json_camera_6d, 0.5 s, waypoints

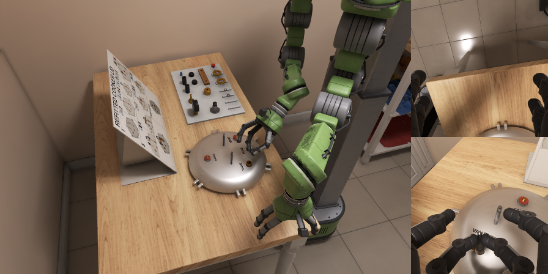R 154 36 1109, -61 78 13, -60 -57 57, 59, tips 18 -37 147, 18 37 146, -18 8 147, -18 -8 146. L 219 246 856, 3 69 72, -100 7 -3, 126, tips 18 74 147, 18 -74 147, -18 -74 147, -18 74 147. Base. Camera 1730, -3 -70 -72
{"right": {"position": [0.154, 0.036, 1.109], "rotation": [-0.515, -0.271, -0.814, -0.599, -0.566, 0.567], "gripper": 0.059, "thumb": [0.018, -0.037, 0.147], "index": [0.018, 0.037, 0.146], "middle": [-0.018, 0.008, 0.147], "ring": [-0.018, -0.008, 0.146]}, "left": {"position": [0.219, 0.246, 0.856], "rotation": [0.070, 0.719, -0.691, -0.997, 0.073, -0.025], "gripper": 0.126, "thumb": [0.018, 0.074, 0.147], "index": [0.018, -0.074, 0.147], "middle": [-0.018, -0.074, 0.147], "ring": [-0.018, 0.074, 0.147]}, "base": [0.000, 0.000, 0.000]}

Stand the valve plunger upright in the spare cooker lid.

{"right": {"position": [0.161, 0.050, 1.116], "rotation": [-0.196, -0.583, -0.789, -0.627, -0.544, 0.558], "gripper": 0.059, "thumb": [0.018, -0.037, 0.147], "index": [0.018, 0.037, 0.146], "middle": [-0.018, -0.007, 0.139], "ring": [-0.018, 0.007, 0.139]}, "left": {"position": [0.219, 0.246, 0.856], "rotation": [0.070, 0.719, -0.692, -0.997, 0.073, -0.026], "gripper": 0.126, "thumb": [0.018, 0.074, 0.147], "index": [0.018, -0.074, 0.147], "middle": [-0.018, -0.074, 0.147], "ring": [-0.018, 0.074, 0.147]}, "base": [0.000, 0.000, 0.000]}
